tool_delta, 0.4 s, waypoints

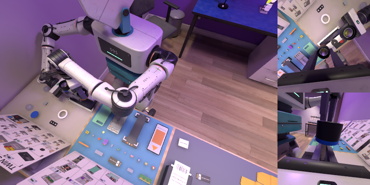R -346 742 389, 89 8 -44, -45 0 -90, 20. L -298 655 367, 0 100 -1, -54 1 84, 53. Base. Camera 826, 1 87 49, 100 -2 0

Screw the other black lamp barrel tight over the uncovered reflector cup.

R495501500499499501520 L500500500500500500515 B500500500
